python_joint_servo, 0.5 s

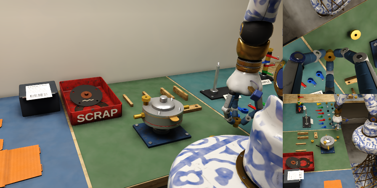R joints 37 22 -5 136 4 21 -67, 297 -207 70, 0 0 -100, 92 38 0, 19, tips 0 -18 145, 16 9 145, -15 8 145. Torso joints 573. Base. Camera -65 379 429, 75 -52 -42, -56 -83 3
arm.servo_j([0.639, 0.390, -0.082, 2.380, 0.076, 0.372, -1.177])
arm.gripper.move(0.019)
arm.move_thumb(0.000, -0.018, 0.145)
arm.move_index(0.016, 0.009, 0.145)
arm.move_middle(-0.015, 0.008, 0.145)
torso.move(0.573)
base.move(0.000, 0.000, 0.000)

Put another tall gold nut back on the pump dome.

arm.servo_j([0.723, 0.247, 0.238, 2.361, -0.118, 0.540, -1.931])
arm.gripper.move(0.005)
arm.move_thumb(0.000, -0.011, 0.141)
arm.move_index(0.005, 0.003, 0.139)
arm.move_middle(-0.005, 0.002, 0.139)
